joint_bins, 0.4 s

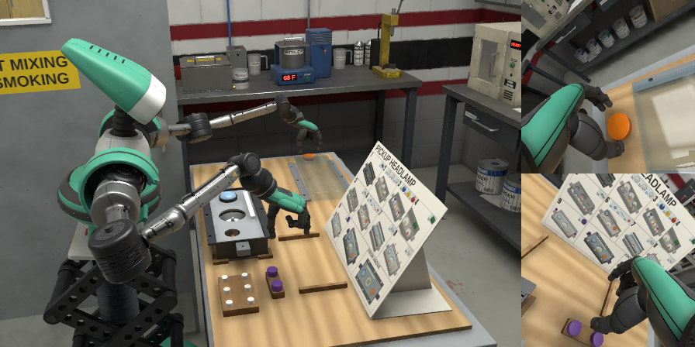R joints 79 90 -53 129 76 -73 41, 456 -316 145, 1 0 -100, 100 0 1, 46, tips 15 5 125, 15 89 126, 6 44 75, -10 40 66, -21 39 60. L joints 78 45 -47 55 51 -67 18, 702 445 57, 1 0 -100, -96 -27 -1, 61, tips 15 -9 124, 24 -84 126, 6 -85 126, -10 -40 66, -21 -40 59. Torso joints 209. Base. Camera 226 -1377 773, 14 91 -40, 99 -17 -3

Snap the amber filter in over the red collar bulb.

128 128 128 128 128 128 128 123 128 128 128 128 128 128 128 128 128 128 128 128 128 128 128 119 127 128 126 127 138 129 161 128 128 128 128 128 128 128 128 128 128 128 128 128 128 128 128 128 128 128
